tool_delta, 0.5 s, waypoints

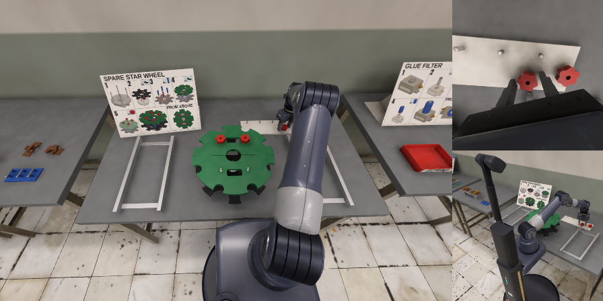R 307 709 657, 0 100 0, 92 0 39, 49. Base. Head -3 54. Camera 735, 0 81 58, 100 0 0

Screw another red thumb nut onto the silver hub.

R500500500500500500451
